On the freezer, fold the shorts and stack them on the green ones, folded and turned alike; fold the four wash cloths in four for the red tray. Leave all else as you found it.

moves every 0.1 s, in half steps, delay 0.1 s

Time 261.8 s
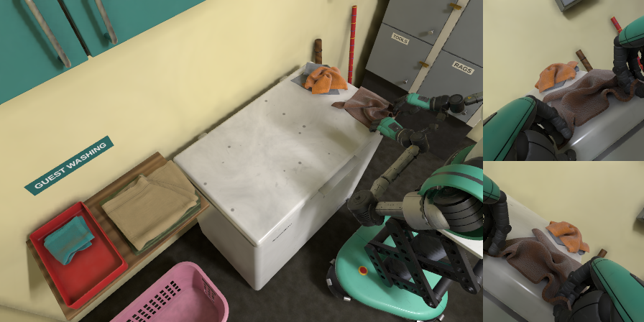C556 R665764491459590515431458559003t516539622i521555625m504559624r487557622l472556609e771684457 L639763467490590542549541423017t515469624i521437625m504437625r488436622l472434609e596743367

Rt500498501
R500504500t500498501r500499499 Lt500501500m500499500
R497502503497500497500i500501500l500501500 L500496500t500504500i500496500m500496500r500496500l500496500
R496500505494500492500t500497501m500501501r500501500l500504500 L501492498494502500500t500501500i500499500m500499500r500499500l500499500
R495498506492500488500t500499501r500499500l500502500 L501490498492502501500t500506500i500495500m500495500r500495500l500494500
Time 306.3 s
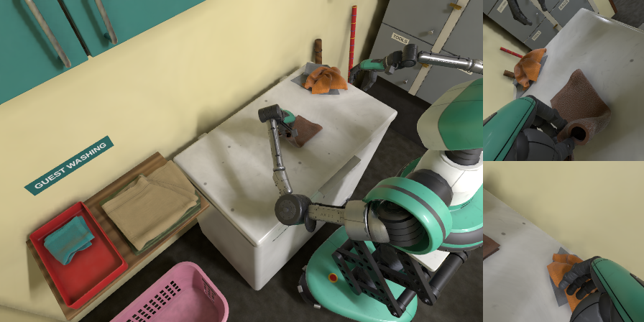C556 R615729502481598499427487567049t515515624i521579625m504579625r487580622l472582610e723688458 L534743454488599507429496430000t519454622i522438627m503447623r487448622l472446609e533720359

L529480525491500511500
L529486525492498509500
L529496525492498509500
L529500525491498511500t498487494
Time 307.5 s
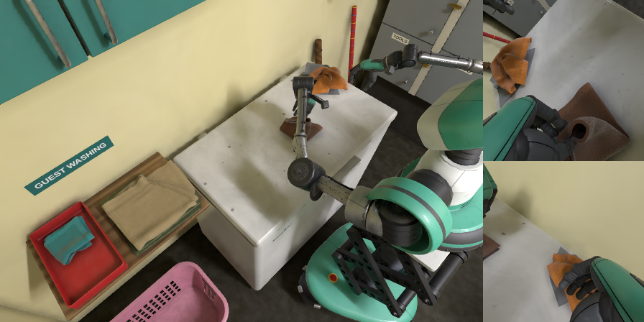C556 R615729502481598499427487567049t515515624i521579625m504579625r487580622l472582610e723688458 L552743470467593485436466431000t519454622i522438627m503447623r487448622l472446609e546709383

L525520520492500509500
L524524518492500509500
L521528518492498509500e529482528
L520528517492498509500e526478525
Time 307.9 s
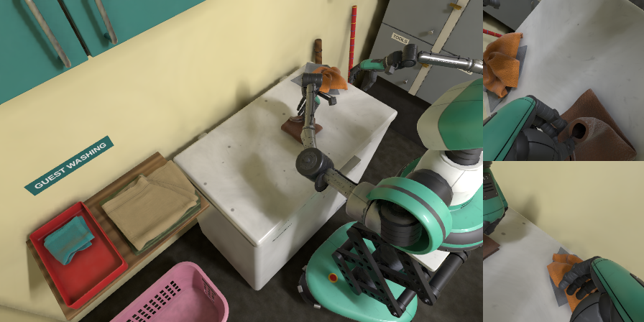C556 R615729502481598499427487567049t514515624i521579625m504579625r487580622l472582610e723688458 L557748474461590479439457433000t519454622i522438627m503447623r487448622l472446609e553706390

L512518511t499484493i498518494m501502500e517486514
Lt499485493i498517494
Lt498486494
hold
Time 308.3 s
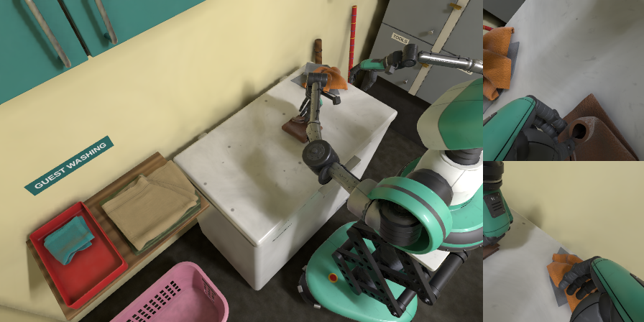C556 R616729502481598499427487567049t514515624i521579625m504579625r487580622l472582610e723688458 L559751476458588476441454434000t519455622i521438627m504447623r487448622l472446609e555704391

hold
L500500500l500501500
Lt498490496i499514496m501500500r500499500l500499500
L500500500t497500499i500509497m500498501r500496500l500496500
Lt496508501i500505498m500496501r500494500l500494500e496492502
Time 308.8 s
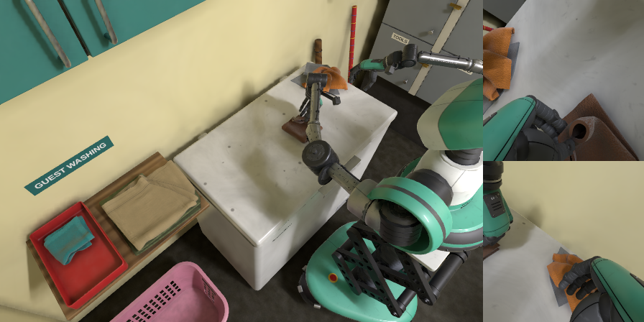C556 R616729502481598499427487567049t515515624i521579625m504579625r487580622l472582610e723688458 L559751476458588476441454434000t520456623i522439627m504447624r487447622l472445609e555704391

Lt495509502m500495502
Lt495507501i499503499
Lt497507501i499499500m500495501r500497500l500497500
L501500498t499505500i499498500m500495500r500496500l500496500
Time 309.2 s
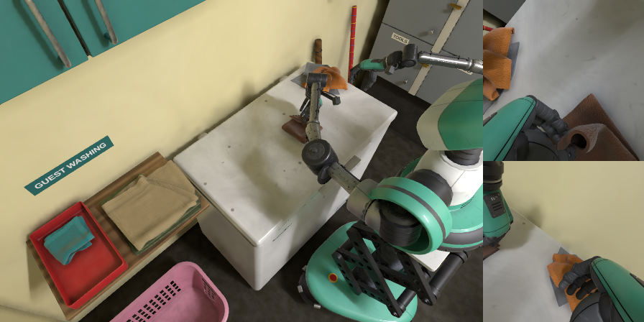C556 R615729502481598499427487567049t515515624i521579625m504579625r487580622l472582610e723688458 L559751476458588476441454434009t514466624i521442625m504442626r487442622l472440609e555703391

L501502498t501501500r500497500l500497500
L502504501t501502500i500495500m500496500r500496500l500496500e497492500
L502504501t501501500i501497500m500499500e496488502
L502502501t500505500i501494500m500496500r500495500l501494500e497490500
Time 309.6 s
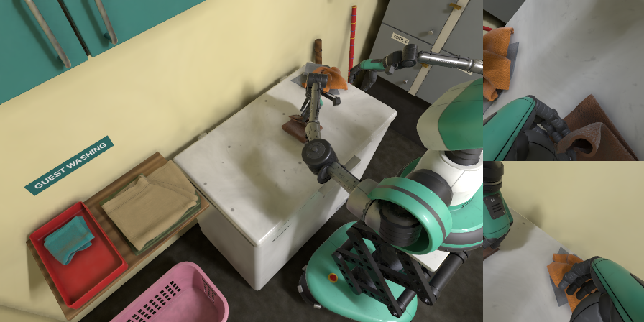C556 R615729502481598499427487567049t514515624i521579625m504579625r487580622l472582610e723688458 L560752476458588476441454434017t515469625i521438625m504436625r487437622l472435609e554702392

L503502500t500502500i500498500m500499500r500498500l500498500e499492502
L504504501t500506500i500494500m500494500r500494500l500494500e499494502
L504504501502500501500t500502500i500499500m500499500r500498500l500499500e499494502
L507504504504502498500t500504500i500496500m500496500r500496500l500496500e494498498
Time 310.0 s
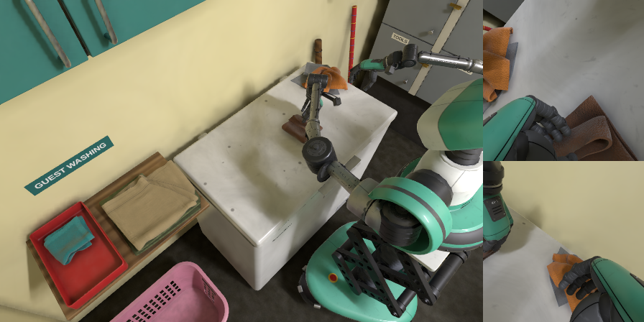C556 R616729502481598499427487567049t515515624i521579625m504579625r487580622l472582610e723688458 L561753476458588476441454434026t515474625i521433625m504432625r487432622l472430609e554701392

L509504508509502492500t500501500i500499500m500499500r501499500l500499500e490502494
L514510512514502483500t500503500i500497500m500497500r501497500l500497500e485514487
L518510516518504479500m500499500r500499500
L521510518523506477500i500498500m500498500r500498500l500498500
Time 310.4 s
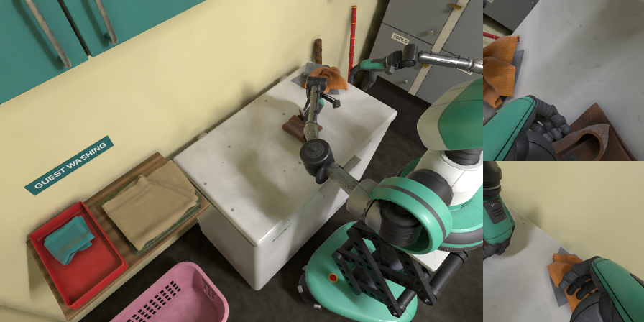C556 R616729502481598499427487567049t514515624i521579625m504579625r487580622l472582610e723688458 L564755479467593486436466431031t515476624i521430625m504430625r488430622l472428609e551703389

L524508521524506476500t500502500
L524506521520504477500i500499500l500499500
L524504521516502482500i500498500m500499500r500498500l500498500
L523498523513500488500t501502500i500498500m500498500
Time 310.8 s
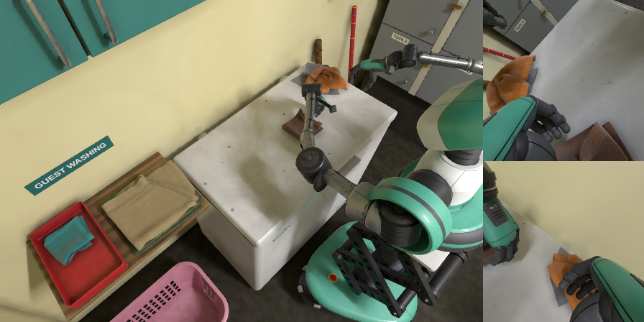C556 R615729502481598499427487567049t514515624i521579625m504579625r487580622l472582610e723688458 L569756485481598501430487430034t514478624i521429625m504429626r488428622l472426609e550709387

L526492522509498492500
L524484518505496494500t500503500i500498500m500497500r500498500l500498500
L518478513504496495500t500502500m500498500
L509474508504494495500t500503500i500497500m500497500r500497500l500497500
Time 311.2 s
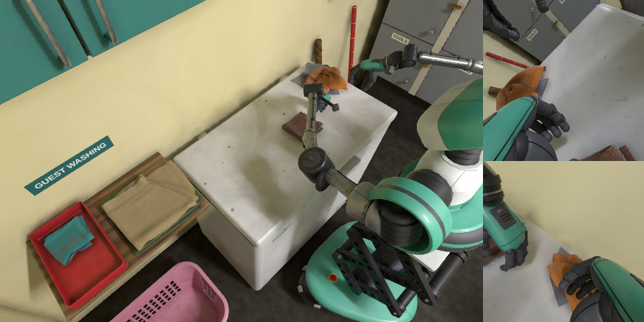C556 R616729502481598499427487567049t514515624i521579625m504579625r487580622l472582610e723688458 L574754489486599505431494428038t515480624i521427625m504426626r488426622l472424609e552709388

L504474501504492495500i500498500m500499500r500498500
L502472494502488494500t500503500i500497500m500497500r500497500l500496500
L502470491501484496500i500499500m500499500l500498500
L505466488501482496500t500504500i500497500m500496500r500496500l500497500
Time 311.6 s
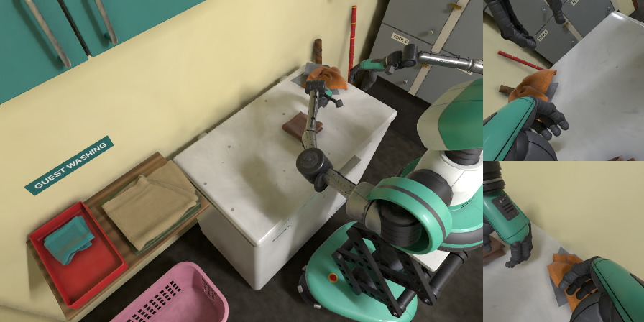C556 R615729502481598499427487567049t515515624i521579625m504579625r487580622l472582610e723688458 L575748488489599507437498422045t515483624i521423625m504423626r488423622l472420609e550708386

L506466487500482494500t500503500e478492486
L504478490r500498500e484492491
Li500499500e494496498
L500498500500500500500
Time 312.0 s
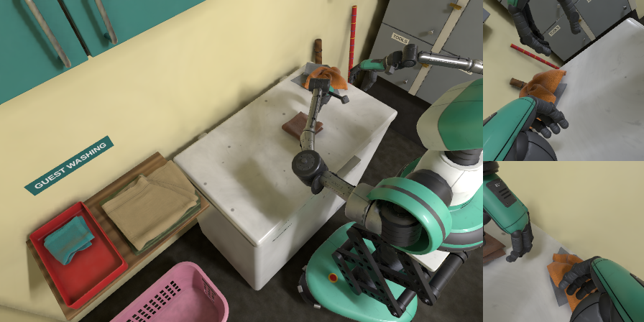C556 R615729502481598499427487567049t515515624i521579625m504579625r487580622l472582610e723688458 L576743486491599506444500417050t515486624i521421625m504420626r488420622l472419609e547707384

hold
L498500499500498500500t500501500i500499500m500499500r500499500l500498500
L494500489501488496500
L489500480502476494500t500502500i500498500m500499500r500498500
L484500476502470494500l500499500
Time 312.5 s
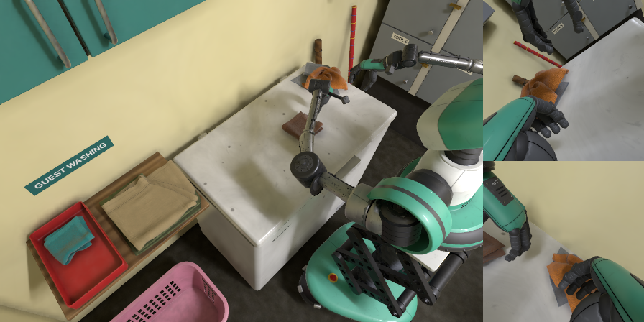C556 R616729502481598499427487567049t514515624i521579625m504579625r487580622l472582610e723688458 L575743485493600506449501414052t515486624i521420625m504419626r488419622l472417609e545708383

L484500476502468494500t500502500i500498500m500499500l500499500
L484502476504468493500i500498500m500498500r500499500l500498500
L487502475502470494500t500502500r500498500
L487502478504470495500i500498500m500498500r500498500l501498500
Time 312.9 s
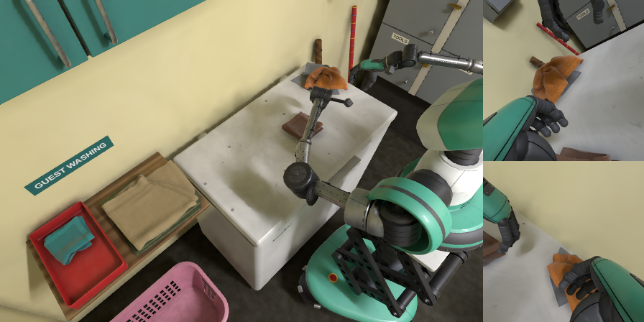C556 R615729502481598499427487567049t514515624i521579625m504579625r487580622l472582610e723688458 L571743479496600507474506404056t515489624i521418625m504418626r487417622l472415609e539712375

L487502478504470495500t500502500r500498500
L487504478504472495500i500498500m500498500r500498500l500499500
L489504480503472497500t500502500l500499500
L490506481501472496500i500498500m500498500r500498500l500498500
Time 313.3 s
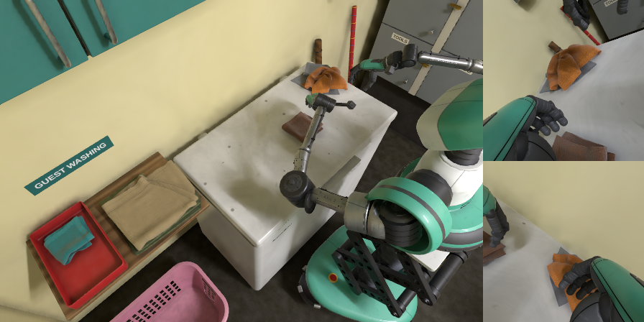C556 R615729502481598499427487567049t514515624i521579625m504579625r487580622l472582610e723688458 L569744475497599510495510401060t515490624i521416625m504416626r487415622l472413609e536715369

L490504484502472494500t500502500
L490504484504472495500t500502500i500498500m500498500r500498500l500499500e496506486
L490504484504472498500i500498500l500499500
L493504483504470498500t501502500m501498500
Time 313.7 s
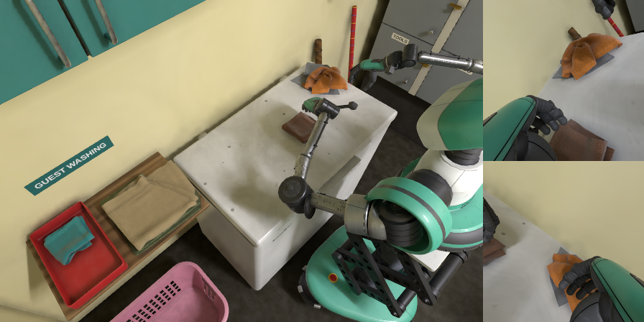C556 R615729502481598499427487567049t514515624i521579625m504579625r487580622l472582610e723688458 L566745472498599512517513402064t514492624i521414625m503414626r487413622l472411609e535717366

L493508483503470497500r500499500l500499500
L492510485504468498500t500501500m500499500r500499500
L493510486504464498500t500501500i500499500m500499500r500498500l500499500
L495512485504464498500t500501500r500499500
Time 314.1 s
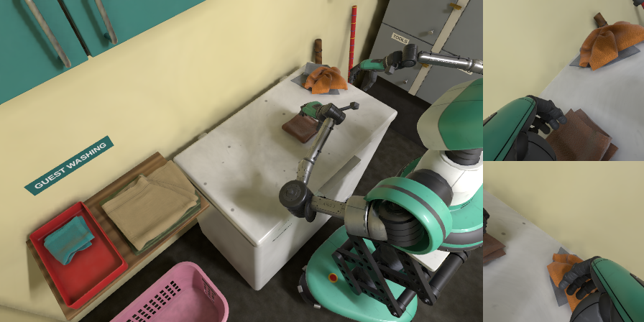C556 R615729502481598499427487567049t514515624i521579625m504579625r487580622l472582610e723688458 L565747468497599515541515410066t515494625i521413625m504413626r487412622l472410609e537721365

L496512486506466500500t500501500i500498500m500499500r500499500
L495516488504468501500t500501500m500499500
L495516490504472501500t500502500m500498500r500499500l500499500e510510506
L497518492502480501500m500499500
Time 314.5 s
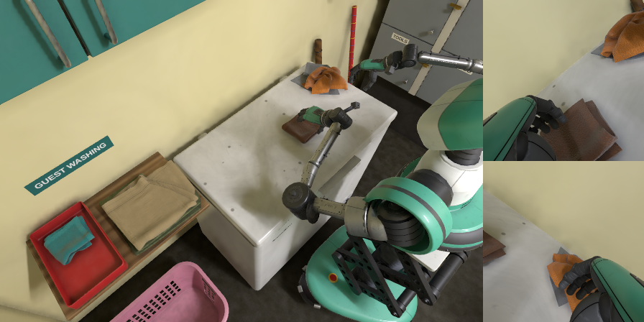C556 R616729502481598499427487567049t514515624i521579625m504579625r487580622l472582610e723688458 L564750466493598518561518423069t515495625i521411625m504411626r487411622l472409609e540724365

L498518496502488501500t500501500
L500522497500494500500
L500524500
L500528500
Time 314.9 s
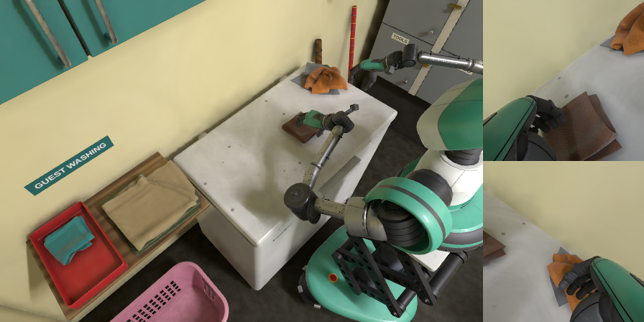C556 R615729502481598499427487567049t515515624i521579625m504579625r487580622l472582610e723688458 L563755465492598518565519427070t515496625i521411625m504411626r487410622l472410609e541726365

L500530500
L497526500
L499518502t500499500m500501500
L496512505498500499500
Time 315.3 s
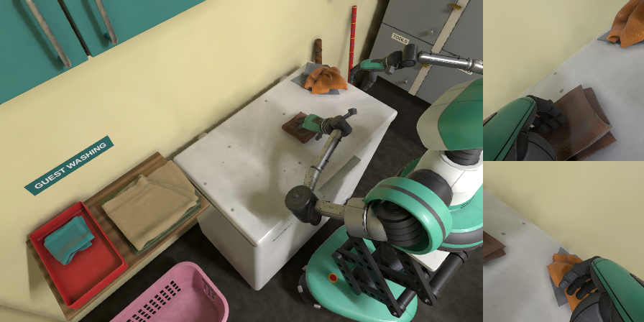C556 R615729502481598499427487567049t514515624i521579625m504579625r487580622l472582610e723688458 L563760465491598518565519427070t515496625i521411625m504411625r487410622l472410609e542728364

L492506509i500501500m500501500r500501500l500501500
L489502512497500497500t500495500i500503500m500501500r500506500l500505500
L489502512495500496500t500487500i499507500m500503500r500506500l500505500
L492502509t501474497i499514499m500507499r500505500l499502499
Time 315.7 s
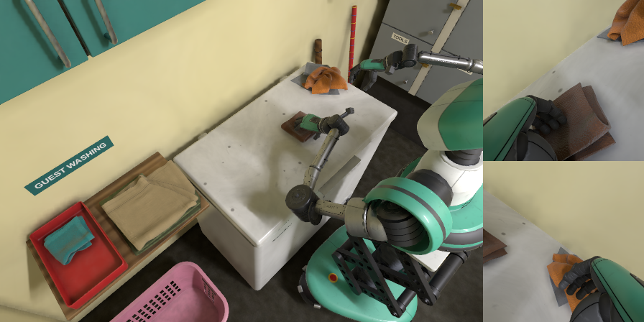C556 R616729502481598499427487567049t515515624i521579625m504579625r487580622l472582610e723688458 L561761467493599515566516426061t515490625i521414625m504414625r487415622l473417611e542727365

L495500506500500500500t502467493i499519498m500511498r500505500l499501498
L496500505502500501500t500505500i500501500m500503500r500502500l499497498
L497502503502500501500t500504501i500501500m500501500r500503500l500499499
L499502502503500503500t499509502m500499501r500502500l500501500
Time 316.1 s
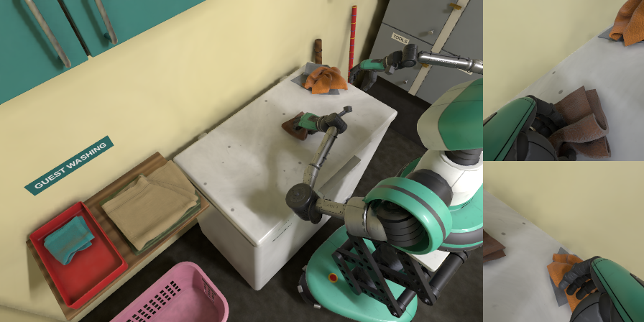C556 R616729502481598499427487567049t514515624i521579625m504579625r487580622l472582610e723688458 L560761469493598516566517426040t516477623i521424625m504420624r487419622l472416609e542727366

L499502502503500503500t499504501i500501501m500501501l500503500
L497502503503500503500i501501501m500504501r500505500l500506500
L497502503503500503500t500501501i501503501m500504501r500505500
L499502502505500504500t500498500i500504500m500504500r500505500l500506500e495498496
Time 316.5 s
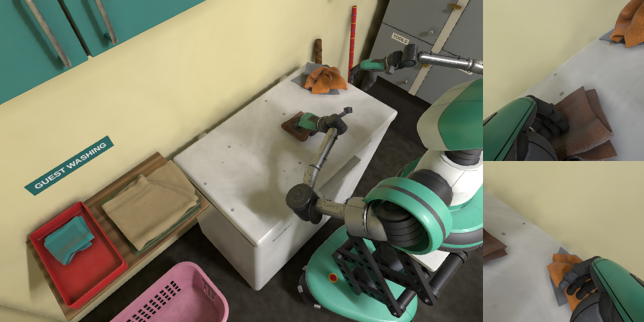C556 R616729502481598499427487567049t514515624i521579625m504579625r487580622l472582610e723688458 L560761469490598519565520427040t515480624i521426626m504424625r487423622l473422609e542728365

L500502500506500505500t500496500i500505500m500505500r500505500l500506500e495498496
L499502502509498508500t500496500i500505500m500505500r500505500l500505500
L499502502512498508500t500496500i500506500m500506500r500505500l500505500
L500502500511500509500t500496500i500505500m500505500r500506500l500505500
